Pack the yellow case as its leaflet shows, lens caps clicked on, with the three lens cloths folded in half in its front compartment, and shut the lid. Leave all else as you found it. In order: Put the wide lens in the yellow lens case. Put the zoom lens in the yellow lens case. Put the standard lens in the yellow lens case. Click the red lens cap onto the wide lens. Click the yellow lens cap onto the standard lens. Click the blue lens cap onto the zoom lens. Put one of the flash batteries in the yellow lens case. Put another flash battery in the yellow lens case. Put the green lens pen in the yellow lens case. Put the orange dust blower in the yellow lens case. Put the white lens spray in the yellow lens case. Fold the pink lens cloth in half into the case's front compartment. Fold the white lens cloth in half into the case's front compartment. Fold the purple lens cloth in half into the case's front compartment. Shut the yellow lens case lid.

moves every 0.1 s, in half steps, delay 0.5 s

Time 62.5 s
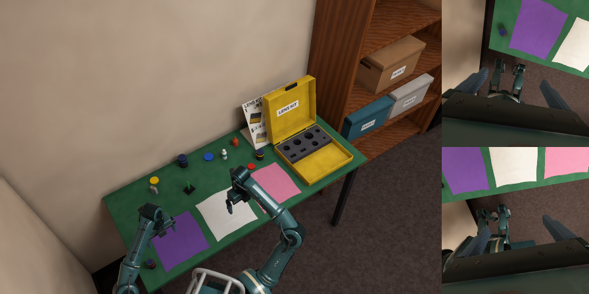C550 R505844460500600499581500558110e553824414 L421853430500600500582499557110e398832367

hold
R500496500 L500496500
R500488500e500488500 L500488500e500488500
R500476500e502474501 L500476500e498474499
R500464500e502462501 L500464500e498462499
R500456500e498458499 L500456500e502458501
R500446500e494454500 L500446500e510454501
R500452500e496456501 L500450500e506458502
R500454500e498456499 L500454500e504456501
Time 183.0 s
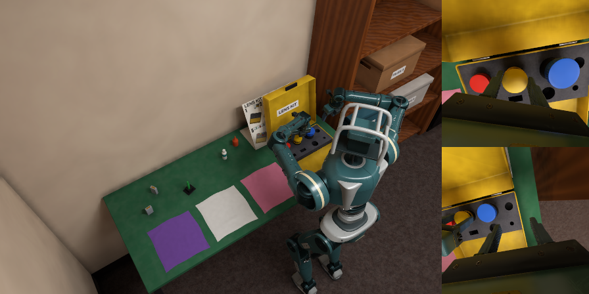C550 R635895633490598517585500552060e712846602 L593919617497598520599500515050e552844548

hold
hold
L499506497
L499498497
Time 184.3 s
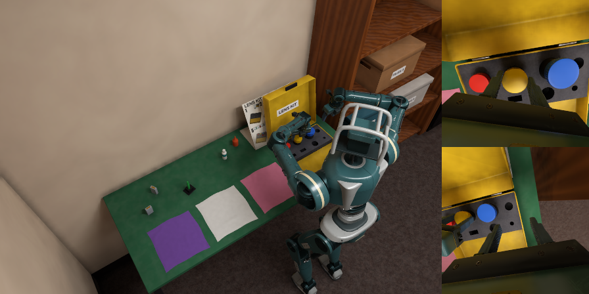C550 R635895633490598517585500552060e712846602 L593919617497598520599500516050e551844548

hold
hold
hold
hold
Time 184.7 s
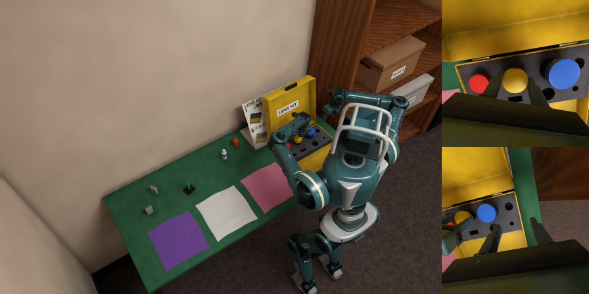C550 R635895633490598517585500552060e712846602 L593920617497598520599500516050e551844548

hold
hold
L500500500500500500510
L500500500500500500503
L500500500498500499511
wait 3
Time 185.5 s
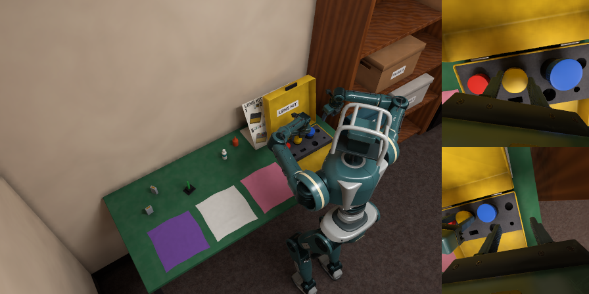C550 R635895633490598517585500552060e712846602 L593921617497598520599500516050e551845548

hold
hold
R498500499 L501492498
R497500497 L501480498e500480500
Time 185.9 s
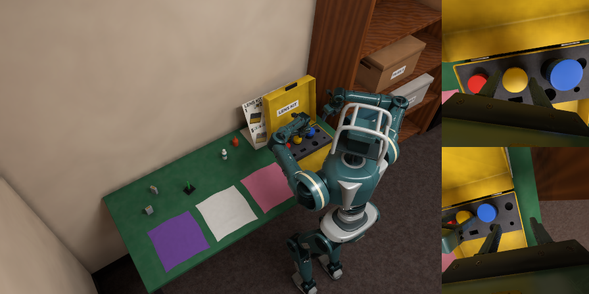C550 R635895633490598517585500552060e712846602 L593921617497598519599499516064e552845548

R494500494502498501500 L499460496
R490502492502496501497 L497444491
R487502489501496503500 L484444480502500501500
R485502489501496503500 L468454468502498501497
R485502489504494501500 L451470458502498501500
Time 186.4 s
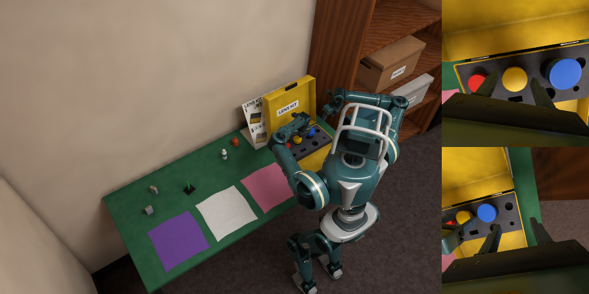C550 R634895633490598517585500552060e712846603 L593920617497598519599499516066e552845548

R485502489504494501496 L437484449502498501500e432466456
R485502489501496503500 L430490445502496501500e432472452
R485502489501496503500 L430490445502496501500e433480448
R485502489501496503500 L430492445504496501500e435482442
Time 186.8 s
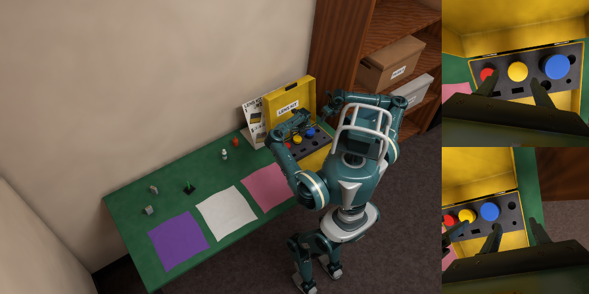C550 R633895631489598518584500554057e712846603 L592910615497598520599500516066e548837546

R485504489502496501497 L430492445504496501497
R485502489504494501500 L432490446502496501500
R485502489 L430492445502496501496
R485502489501496503500e492494504 L430492445e452490429
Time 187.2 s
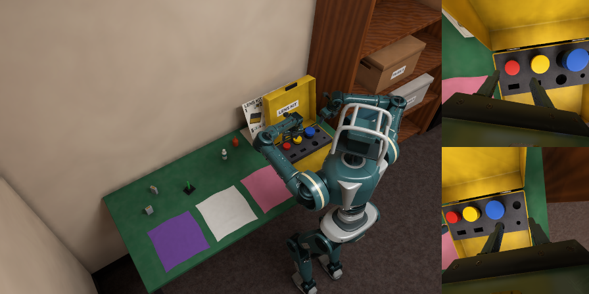C550 R629896629487597519582500557053e710846604 L579905605496597522598500518063e533830537

R485502489501494503497 L430492445502498501500e457490427
R485502489503494503500 L430492445504496501500
R485502489 L431492448504496501497
R487502489502496501500 L436492451
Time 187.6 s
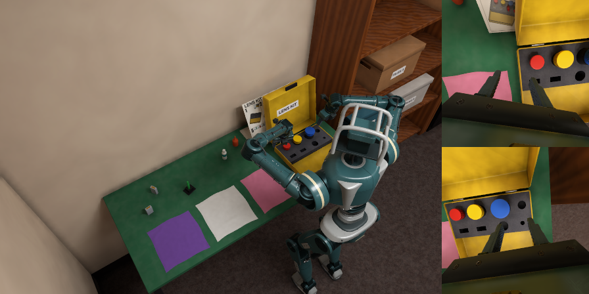C550 R626896626485597521580500560050e709847604 L563903593495597525598500521060e519827524

R488502492502496501500 L445494456499498502500
R491500495 L462496468499498502500
R497500497499498502497 L478496482502498501500
R498500499500498500497
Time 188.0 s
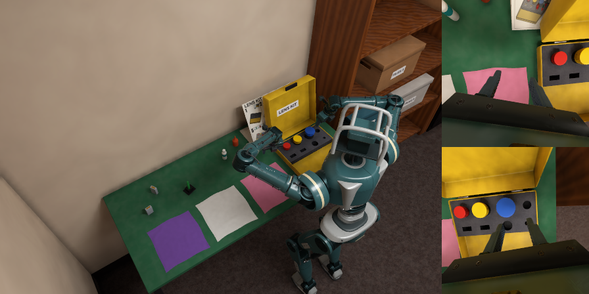C550 R622897623482596522578500563047e707846605 L546901579494596528597500523056e509826507

R500500500500500500500 L498500499
R500500500
hold
hold
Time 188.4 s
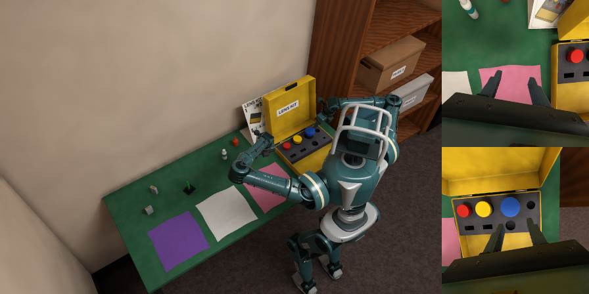C550 R620897622481596522576500564047e705846606 L535899571492595529597500525056e503827493

hold
B500501500
B500503500
B500505500
B500507500
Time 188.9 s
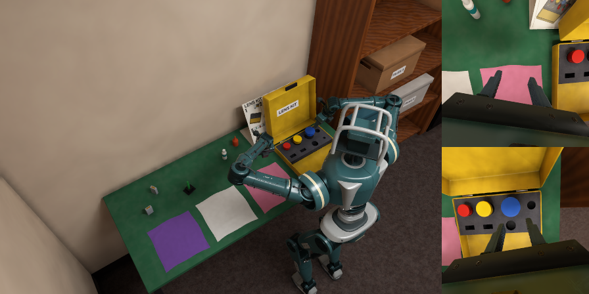C550 R620897621481596522576500565044e706846606 L535899571492595529597500525056e503828491

B500510500
B500513500
B500516500
B500518500
B500520500
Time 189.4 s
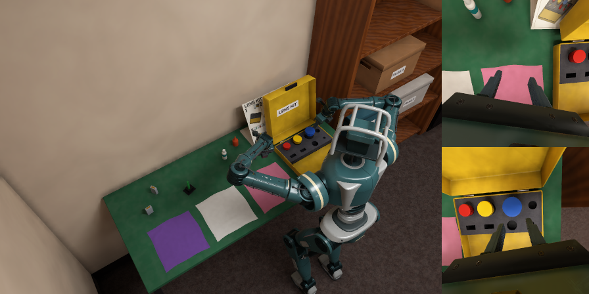C550 R619897621481596522576500565044e705846605 L533899570492595529597500525056e502828491

B501522500
B501524500
B500526500
B500528500
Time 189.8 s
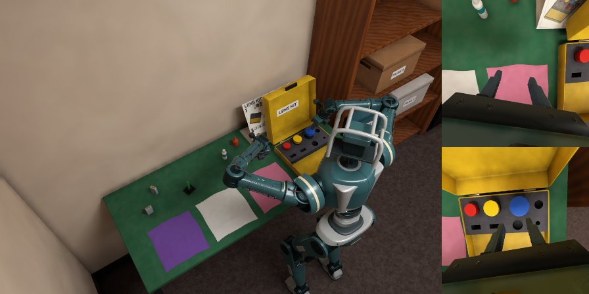C550 R614897618481596522576500565044e700846602 L528899567492595529597500525056e497828488

B500530500
B500532500
B500534500
B500535500
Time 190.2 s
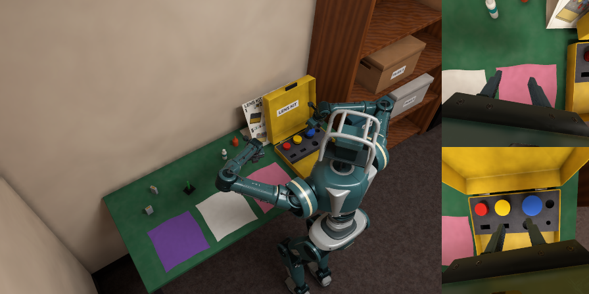C550 R605897613481596522576500565044e692846598 L520899562492595529597500525056e489828483

B501535500
B501536500
B500538500
B500539500
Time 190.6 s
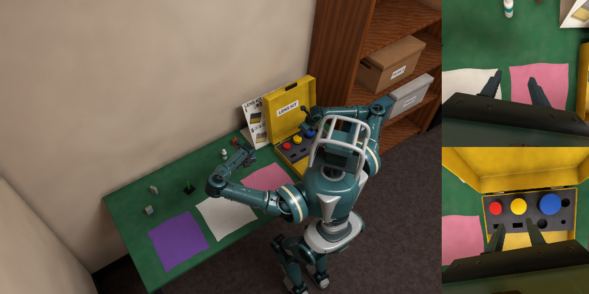C550 R593897605481596522576500565044e681846591 L508899555492595529597500525056e478828476

B500539500
B500540500
B500540500
B501540500
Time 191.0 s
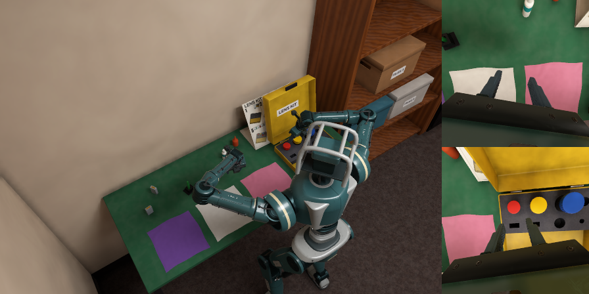C550 R582897598481596522576500565044e667846583 L496899548492595529597500525056e465828468

B501539500
B500539500
B500539500
B500538500
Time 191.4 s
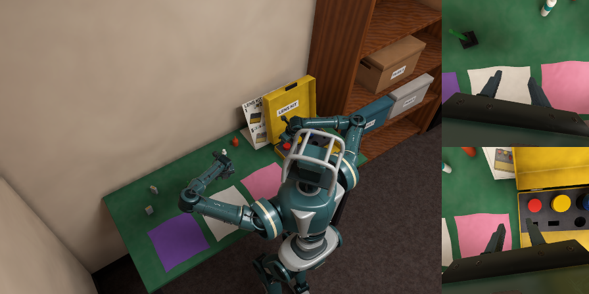C550 R565897588481596522576500565044e653846574 L480899538492595529597500525056e450828459

B501537500
B501537500
B500536500
B500534500
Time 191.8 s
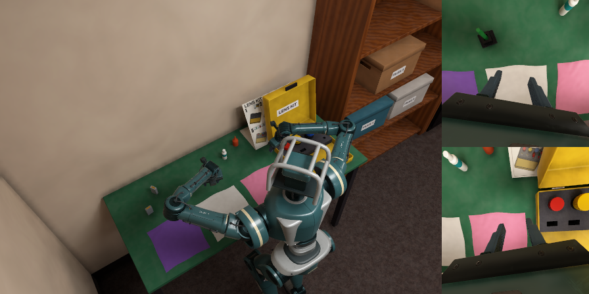C550 R552897580481596522576500565044e638846565 L467899530492595529597500525056e435828450

B500533500
B500531500
B500530500
B500527500
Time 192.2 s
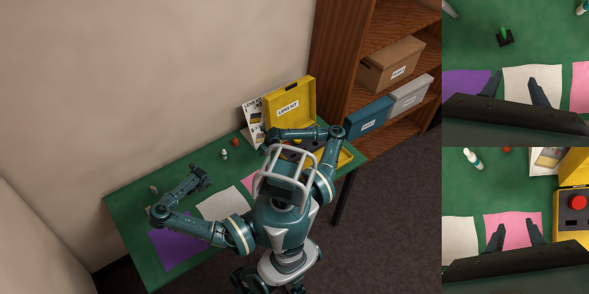C550 R536897571481596522576500565044e624846556 L451899520492595529597500525056e421828442

B500526500
B501524500
B501521500
B500519500
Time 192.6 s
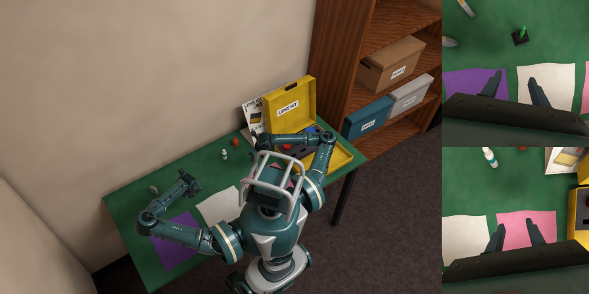C550 R524897563481596522576500565044e611846548 L439899513492595529597500525056e409828434

B500517500
B500514500
B500511500
B500509500
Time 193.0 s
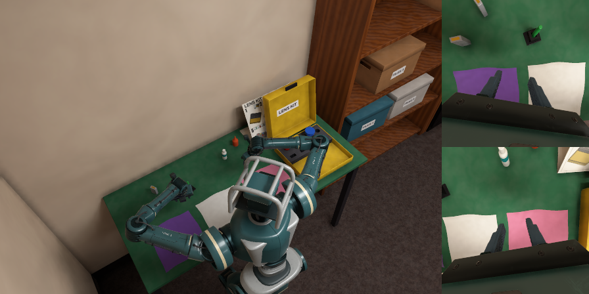C550 R515897557481596522576500565044e602846543 L430899507492595529597500525056e399828428

B500507500
B500504500
B500502501
B501504504
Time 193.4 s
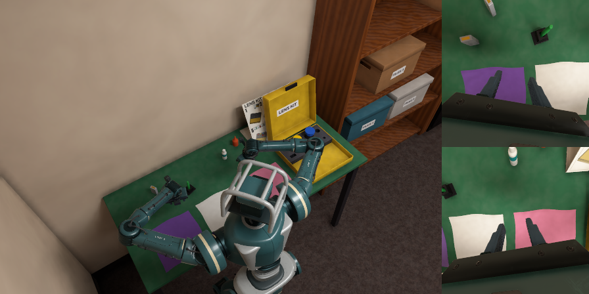C550 R509897554481596522576500565044e595846539 L424899503492595529597500525056e392828424

B502509510
B503516517
B504522523
B505527528
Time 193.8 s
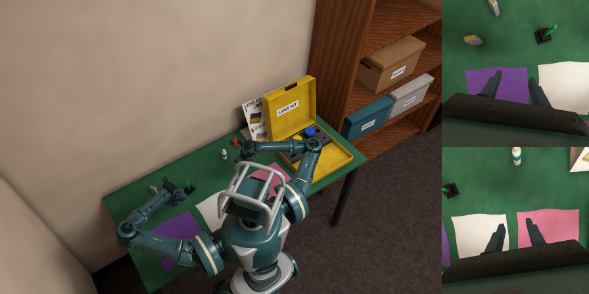C550 R507897552481596522576500565044e593846537 L421899502492595529597500525056e390828422

B505530532
B505533535
B506535536
B506535536
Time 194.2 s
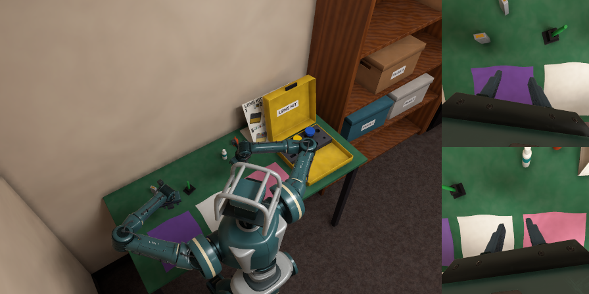C550 R498897550480596521574501568044e586846538 L414899497491595529596500529056e387828418

B506534536
B505532534
B504529530
B504524525
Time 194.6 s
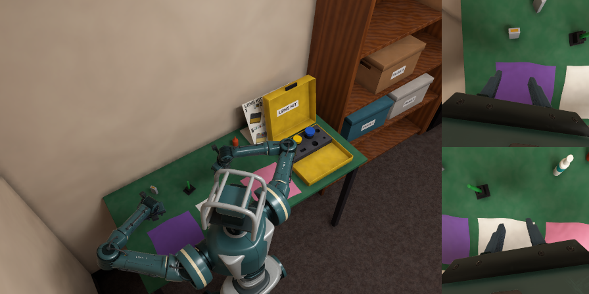C550 R473897542478596519567500575044e563846539 L395899481488595528593500538056e376828400

B504519520
B503513514
B501507508
hold
